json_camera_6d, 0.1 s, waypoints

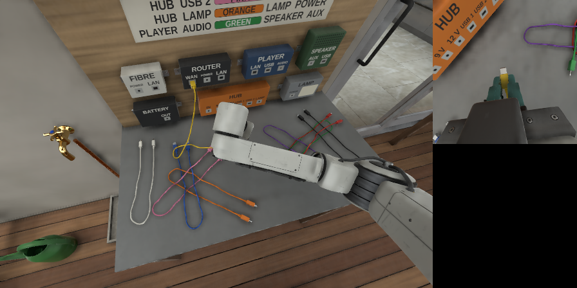R 89 -51 643, 24 5 97, 89 38 -24, 15. Base. Head -14 57. Camera 609, 0 -54 -84
{"arm": {"position": [0.089, -0.051, 0.643], "rotation": [0.377, -0.925, -0.050, 0.895, 0.378, -0.238], "gripper": 0.015}, "base": [0.000, 0.000, 0.000], "head": [-0.244, 0.995]}

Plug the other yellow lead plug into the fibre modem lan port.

{"arm": {"position": [0.034, -0.056, 0.592], "rotation": [0.248, -0.969, -0.024, 0.956, 0.248, -0.159], "gripper": 0.000}, "base": [0.000, 0.000, 0.000], "head": [-0.244, 0.991]}
